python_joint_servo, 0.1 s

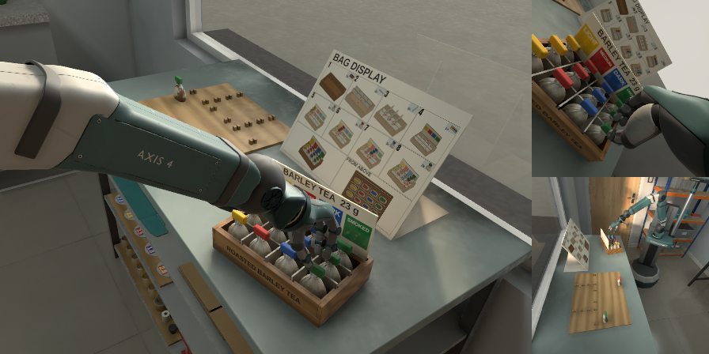R joints 57 14 112 12 -17, 367 -467 119, -9 -19 -98, 73 -69 7, 19, tips 15 30 124, 21 64 125, 4 64 125. Torso joints 473. Base. Camera -158 -341 642, 82 -6 -57, -4 -100 5
arm.servo_j([0.997, 0.251, 1.950, 0.203, -0.301])
arm.gripper.move(0.019)
arm.move_thumb(0.015, 0.030, 0.124)
arm.move_index(0.021, 0.064, 0.125)
arm.move_middle(0.004, 0.064, 0.125)
torso.move(0.473)
base.move(0.000, 0.000, 0.000)

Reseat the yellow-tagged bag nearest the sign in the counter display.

arm.servo_j([0.992, 0.207, 1.915, 0.283, -0.297])
